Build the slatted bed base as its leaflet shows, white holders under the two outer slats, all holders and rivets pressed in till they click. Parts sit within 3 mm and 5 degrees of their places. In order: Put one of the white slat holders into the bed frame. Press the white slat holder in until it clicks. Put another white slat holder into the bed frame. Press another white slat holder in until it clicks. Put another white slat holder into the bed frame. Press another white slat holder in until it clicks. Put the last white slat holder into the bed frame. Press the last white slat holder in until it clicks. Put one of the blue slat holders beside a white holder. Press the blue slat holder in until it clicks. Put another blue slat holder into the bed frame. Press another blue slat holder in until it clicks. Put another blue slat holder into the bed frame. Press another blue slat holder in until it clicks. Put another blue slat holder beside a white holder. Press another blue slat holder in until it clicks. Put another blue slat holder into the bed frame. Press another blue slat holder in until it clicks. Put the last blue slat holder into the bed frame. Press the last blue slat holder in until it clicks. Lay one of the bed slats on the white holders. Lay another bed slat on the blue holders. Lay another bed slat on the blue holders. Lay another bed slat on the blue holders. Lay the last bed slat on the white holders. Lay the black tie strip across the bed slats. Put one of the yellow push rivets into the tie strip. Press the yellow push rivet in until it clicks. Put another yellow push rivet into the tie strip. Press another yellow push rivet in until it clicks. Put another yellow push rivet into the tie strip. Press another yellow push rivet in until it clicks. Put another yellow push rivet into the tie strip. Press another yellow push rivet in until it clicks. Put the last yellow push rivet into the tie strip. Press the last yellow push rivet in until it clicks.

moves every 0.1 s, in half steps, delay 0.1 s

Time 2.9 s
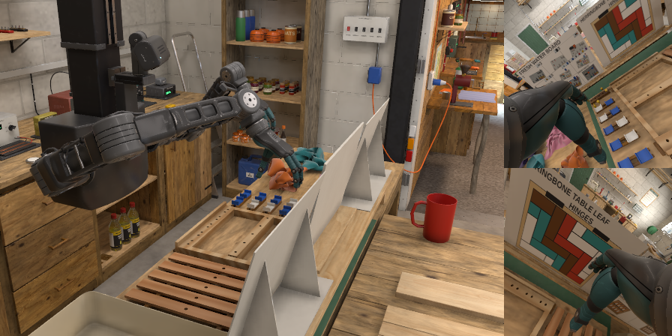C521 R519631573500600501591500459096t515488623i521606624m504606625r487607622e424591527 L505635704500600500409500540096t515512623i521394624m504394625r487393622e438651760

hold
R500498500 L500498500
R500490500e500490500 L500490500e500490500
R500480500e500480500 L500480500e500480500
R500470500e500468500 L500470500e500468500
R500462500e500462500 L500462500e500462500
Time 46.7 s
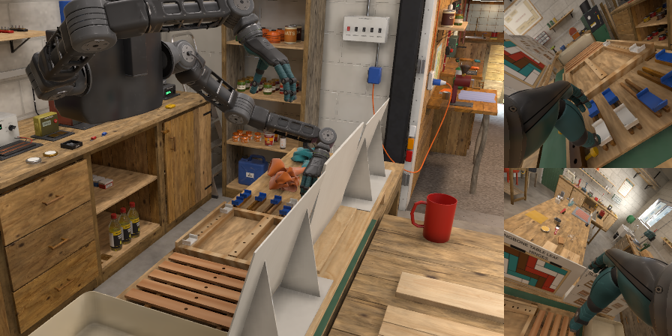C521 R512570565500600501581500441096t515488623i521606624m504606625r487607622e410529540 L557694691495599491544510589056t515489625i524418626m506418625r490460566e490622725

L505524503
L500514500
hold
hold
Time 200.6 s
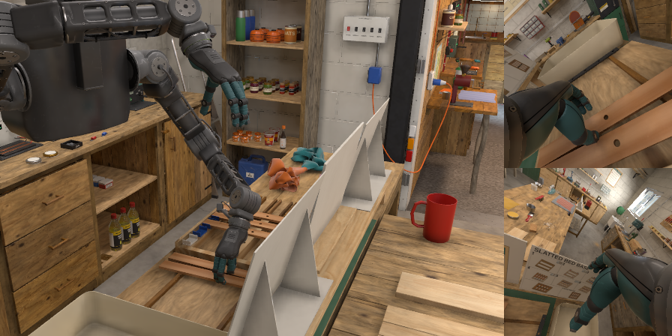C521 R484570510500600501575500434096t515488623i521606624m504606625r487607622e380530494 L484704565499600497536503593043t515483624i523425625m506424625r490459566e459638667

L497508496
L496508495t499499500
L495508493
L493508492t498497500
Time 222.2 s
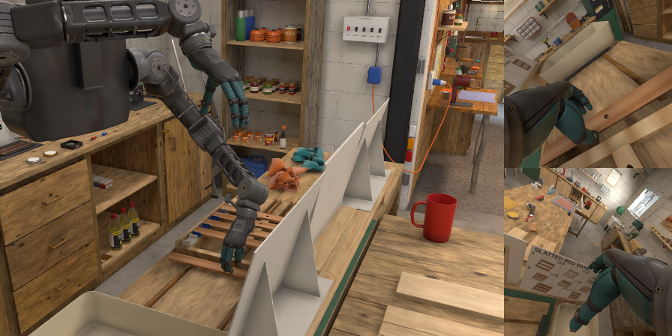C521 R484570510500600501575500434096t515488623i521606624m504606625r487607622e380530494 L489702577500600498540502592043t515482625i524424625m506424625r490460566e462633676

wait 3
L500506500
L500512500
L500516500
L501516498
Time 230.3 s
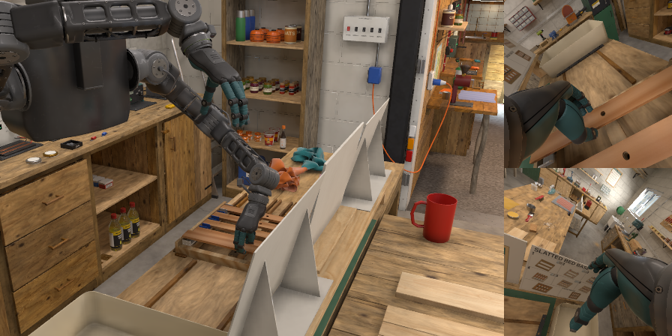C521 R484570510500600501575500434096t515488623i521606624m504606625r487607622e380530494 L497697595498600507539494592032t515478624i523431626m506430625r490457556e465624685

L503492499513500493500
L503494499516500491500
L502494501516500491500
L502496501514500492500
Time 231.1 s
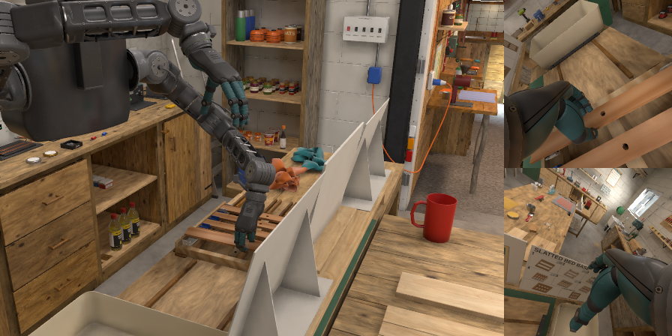C521 R484570510500600501575500434096t515488623i521606624m504606625r487607622e380530494 L498695596507597523538476590032t515478624i523431626m506430625r490457556e469622684

hold
hold
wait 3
L500506500502498501500
L498512499503496499500
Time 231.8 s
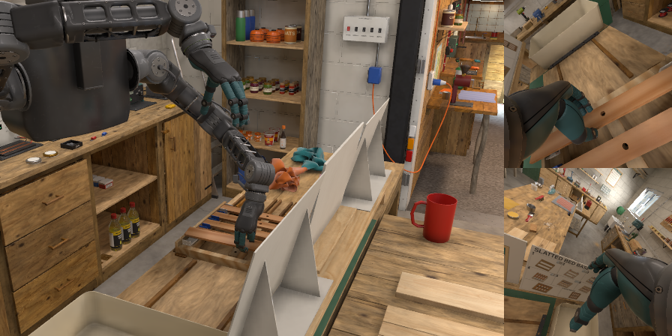C521 R484570510500600501575500434096t515488623i521606624m504606625r487607622e380530494 L498695596508597523537476590032t515478624i523431626m506430625r490457556e469623684

L498516499501496498500
L497514501
L496510503
L495506502501500503500
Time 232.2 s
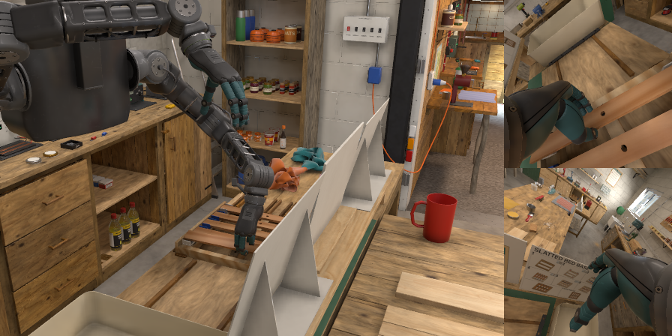C521 R484570510500600501575500434096t515488623i521606624m504606625r487607622e380530494 L498697596508597524535475590032t515478624i523431626m506430625r490457556e468624683

L496506500
L496508498501500503500
L497506494501500503500
L497502489
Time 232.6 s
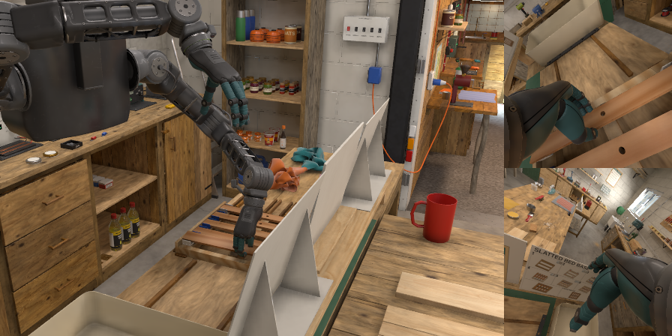C521 R484570510500600501575500434096t515488623i521606624m504606625r487607622e380530494 L497699596507597524536475590032t515478624i523431626m506430625r490457556e467624682

L499500490
L499500493
L501502498491500504500
L501504503482500508500
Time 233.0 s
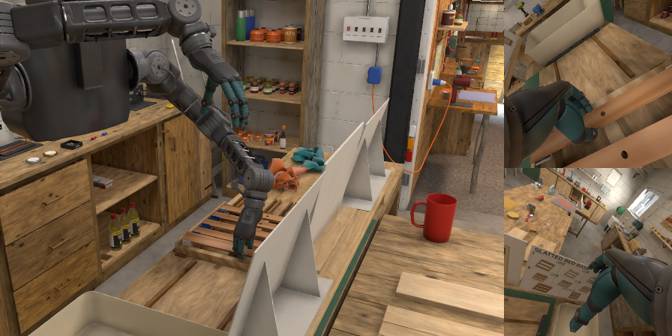C521 R484570510500600501575500434096t515488623i521606624m504606625r487607622e380530494 L497699595506597525536475590032t514478624i523431626m506431625r490457556e468625681

L502506505475500512500
L502506505475500512500
L501504503483500506500t504465488i499517494m499515495
hold
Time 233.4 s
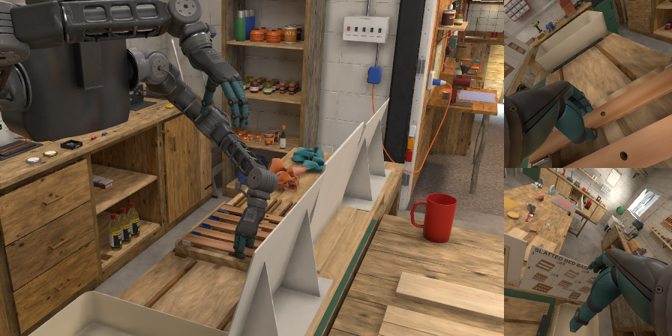C521 R484570510500600501575500434096t515488623i521606624m504606625r487607622e380530494 L497700595499599510537491592032t515478624i523432626m506431625r490457556e465625684

hold
hold
hold
L500492500
L500482500
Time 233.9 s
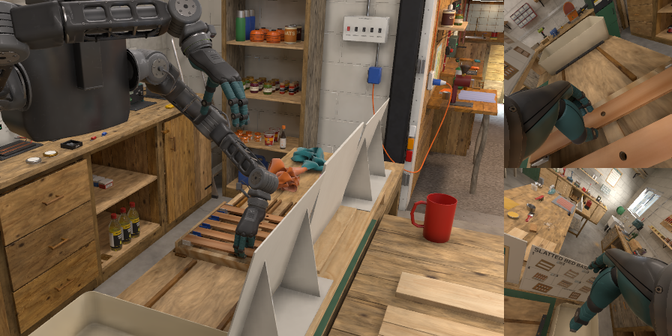C521 R484570510500600501575500434096t515488623i521606624m504606625r487607622e380530494 L497701595498600507537494593032t515478624i525432625m506431625r490457556e465625685

L500478500
L500480500
L500484500505500498500
L503490499509500496500
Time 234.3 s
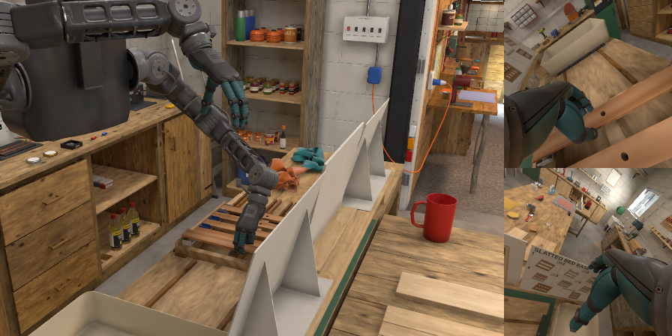C521 R484570510500600501575500434096t515488623i521606624m504606625r487607622e380530494 L497697595498600507537494593032t515478624i525432625m506430625r490457556e465623686

L503492499513500493500
L502494501516500491500
L504494502516500491500
L502496501514500492500
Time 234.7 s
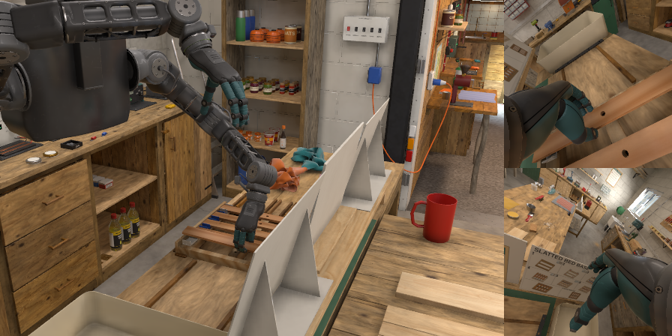C521 R484570510500600501575500434096t515488623i521606624m504606625r487607622e380530494 L498695595503599516536484592032t515478624i525432625m506430625r490457556e467622685

L503496499510500494500
L502498501506500497500
L500498500504500497500
L500500500
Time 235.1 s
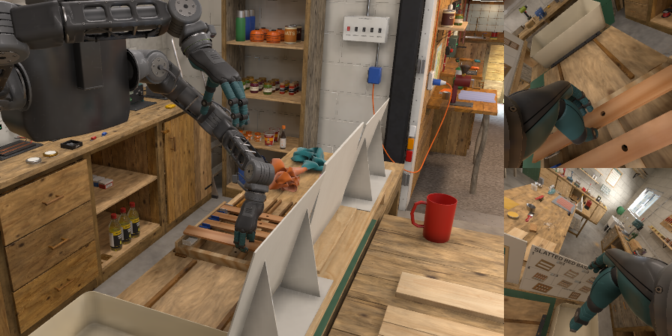C521 R484570510500600501575500434096t515488623i521606624m504606625r487607622e380530494 L498695596507597523535476590032t515478624i525431625m506430625r490457556e469622684

hold
hold
hold
Lt505465488
hold
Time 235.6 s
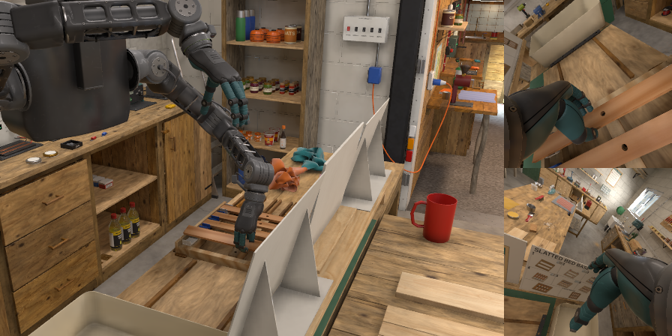C521 R484570510500600501575500434096t515488623i521606624m504606625r487607622e380530494 L498695596508597524535475590032t515478624i525431625m506430625r490457556e469622684

hold
L500506500499500497500
L500512500497500494500
L497516501
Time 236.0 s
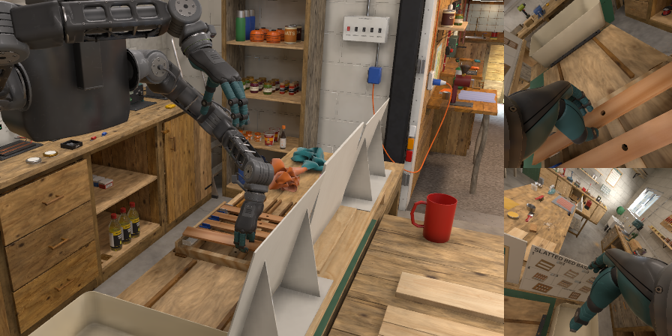C521 R484570510500600501575500434096t515488623i521606624m504606625r487607622e380530494 L498695596509597524535475590032t516478624i525431625m506430625r490457556e469622684

L497514501
L497510501
L495508502
L495508502501498503500
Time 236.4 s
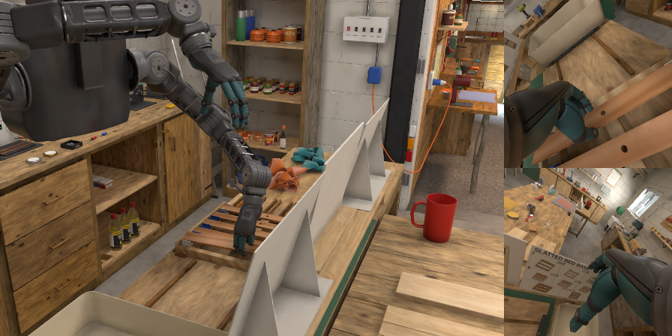C521 R484570510500600501575500434096t515488623i521606624m504606625r487607622e380530494 L498698596511597522535475591032t516478624i525431625m506430625r490457556e468623684

L496506498503498504500
L497504494503500504500
L497502489
L497502489
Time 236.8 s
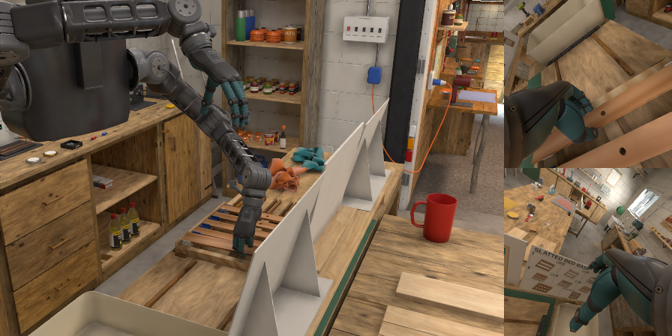C521 R484570510500600501575500434096t515488623i521606624m504606625r487607622e380530494 L497699595509597524534475590032t516478624i525431625m506430625r490457556e467624683

L499500493497500501500
L501500498489500503500
L502502501482498508500
L503506504476498510500
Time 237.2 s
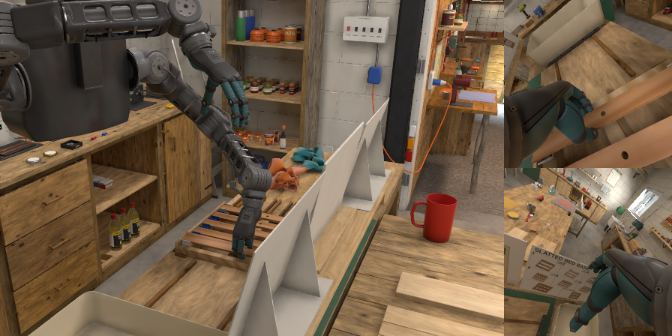C521 R484570510500600501575500434096t515488623i521606624m504606625r487607622e380530494 L497700594508597521535477591032t515478624i525432625m506431625r490457556e467624683

L503506504475500512500
L501504503483500506500
hold
hold
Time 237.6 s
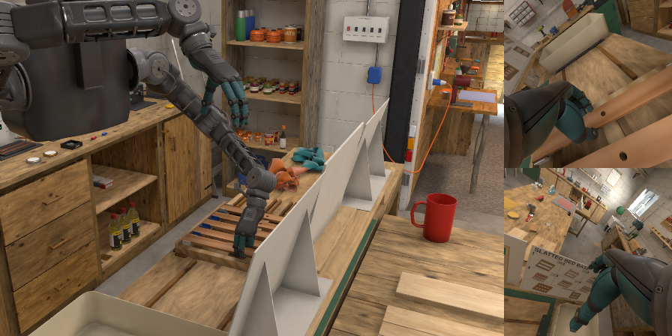C521 R484570510500600501575500434096t515488623i521606624m504606625r487607622e380530494 L497701595501600507536494593032t515478624i525432625m506431625r490457556e465624686

hold
hold
L500502500494500503500
L501504503490500506500
L501506503
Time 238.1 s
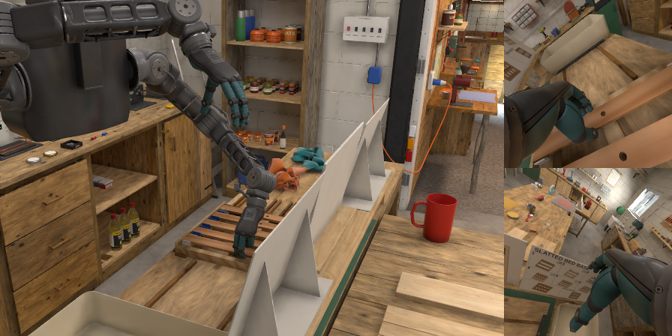C521 R484570510500600501575500434096t515488623i521606624m504606625r487607622e380530494 L497701595500600505536496593032t515478624i525432625m506431625r490457556e464624686

L502506501497500501500t503473492i497513496m500512496
Lt501491498i499505499m500504499
Lt500501500i500499500m500499500
Lt500503500i501497500m500497500
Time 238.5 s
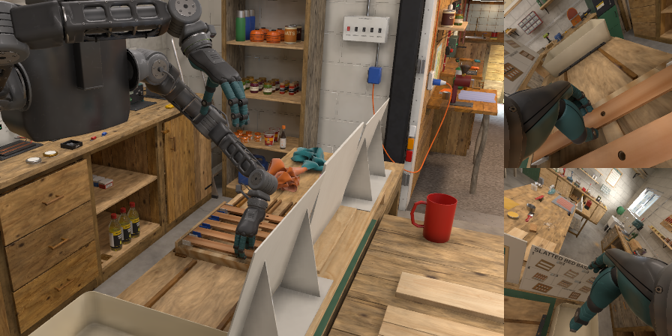C521 R484570510500600501575500434096t515488623i521606624m504606625r487607622e380530494 L497702595499600501537500593033t515479624i524431625m506430625r490457556e463625686

Lt500504500i501495500m500495500
Lt500505500i500492500m500493500r500502504
Lt500503500i499495500m500496500r500501505
Lt500501500i499498500r500501505
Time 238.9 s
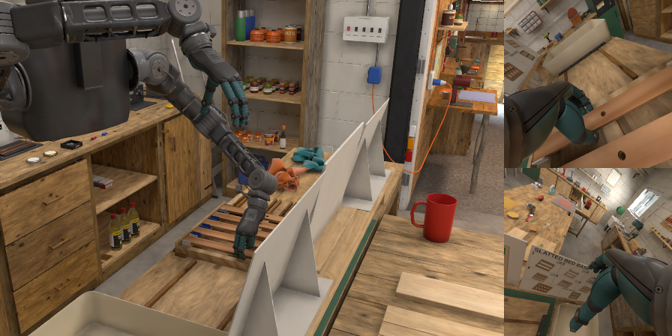C521 R484570510500600501575500434096t515488623i521606624m504606625r487607622e380530494 L497702595499600501536500593043t515483624i525426625m506425625r490458556e463625687

Lt500499500r500501506
L500498500t500498500r500501505
L500494500r500501504
L500480500
